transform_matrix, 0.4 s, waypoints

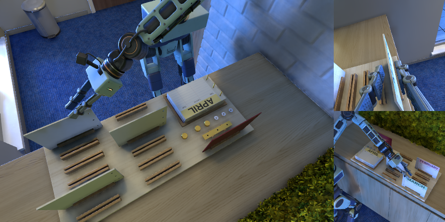R 339 -555 193, -1 -83 -56, -100 1 0, 26. Base. Camera 723 -443 687, -41 26 -87, 49 87 3
matrix: -0.003 -1.000 -0.011 0.339 -0.560 0.011 -0.829 -0.555 0.829 0.004 -0.560 0.193; gripper: 0.026
base: 0.000 0.000 0.000

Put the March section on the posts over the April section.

matrix: 0.002 -1.000 -0.004 0.340 -0.545 0.002 -0.838 -0.598 0.838 0.004 -0.545 0.157
